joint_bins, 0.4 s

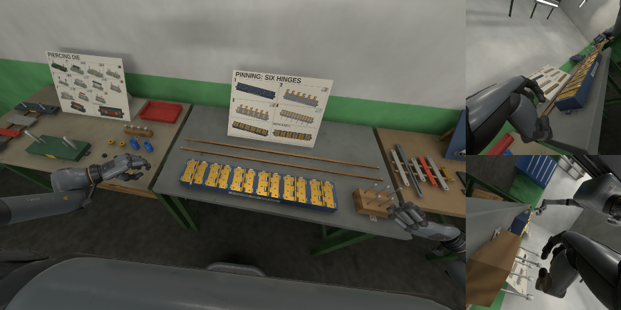R joints -11 52 -9 45 -18 101 -27, 393 -504 112, 93 36 -6, -34 91 22, 7, tips 17 30 107, 25 63 109, 6 44 75, -13 41 66. L joints 12 89 -70 91 29 57 27, 439 369 95, 37 -52 -77, -45 63 -64, 15, tips 17 -24 108, 26 -68 109, 6 -44 75, -13 -40 67. Torso joints 780. Base. Head 6 54. Camera 123 7 675, 59 6 -81, 10 -99 0

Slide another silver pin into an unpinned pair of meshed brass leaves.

126 128 129 133 128 125 129 20 128 128 128 128 128 128 128 128 128 128 128 128 128 128 128 128 128 128 128 42 128 128 128 128 128 128 128 128 128 128 128 128 128 128 128 128 128 128
